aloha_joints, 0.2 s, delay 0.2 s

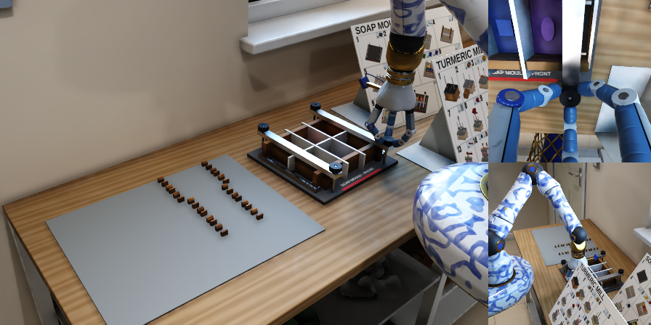R joints -28 44 -59 127 60 44 52, 393 -133 84, 0 0 -100, -58 -82 0, 26, tips 0 -21 144, 19 9 145, -17 11 145. Torso joints 507. Base. Camera -46 839 662, 57 -62 -54, -73 -68 1
[-0.483, 0.776, -1.037, 2.223, 1.044, 0.767, 0.903, 0.18, 0.000, -0.021, 0.144, 0.019, 0.009, 0.145, -0.017, 0.011, 0.145, 0.507, 0.000, 0.000, 0.000]

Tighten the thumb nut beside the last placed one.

[-0.515, 0.734, -1.084, 2.210, 0.964, 0.798, 0.900, 0.19, 0.000, -0.021, 0.145, 0.020, 0.010, 0.146, -0.019, 0.011, 0.145, 0.507, 0.000, 0.000, 0.000]
